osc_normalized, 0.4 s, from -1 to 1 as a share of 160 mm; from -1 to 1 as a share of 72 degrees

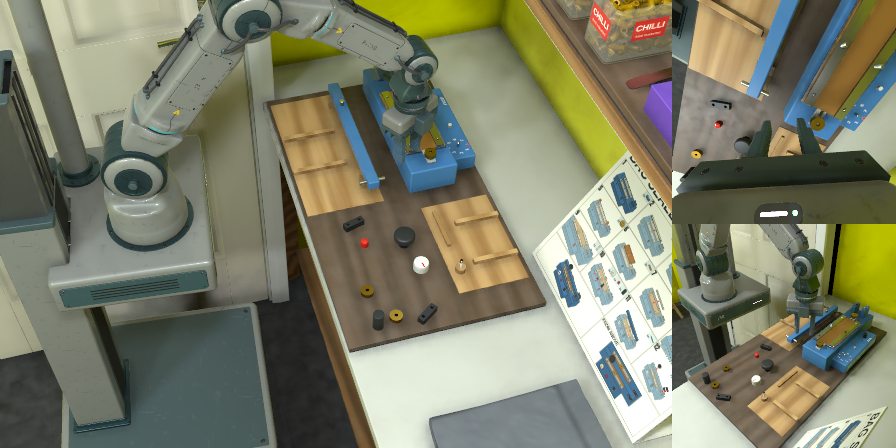R 569 39 131, 1 0 -100, 80 60 0, 36. Camera 217 -1179 1383, 11 64 -76, 98 -17 0

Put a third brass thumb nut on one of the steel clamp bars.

[-0.273, -0.523, -0.129, -0.006, -0.002, 0.253, 0.35]
